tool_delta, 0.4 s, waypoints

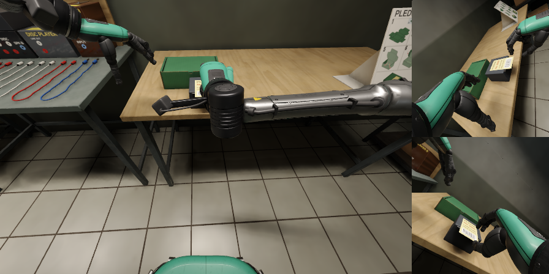R 4 216 365, -3 78 63, -4 -63 77, 29, tips 15 25 124, 24 68 125, 6 69 125, -10 40 66, -22 39 60. L -203 176 410, 18 97 15, -70 23 -68, 96, tips 15 12 123, 21 -104 125, 4 -106 125, -13 -106 122, -28 -102 104. Base. Head 0 30. Camera 336, 0 76 65, 100 0 0

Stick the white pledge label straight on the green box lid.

R501497549481500500499t500499500i500500500m500499500r500500500l500500499 L500500500500500500499t501500500i500499500m500500500r500500500l499497498
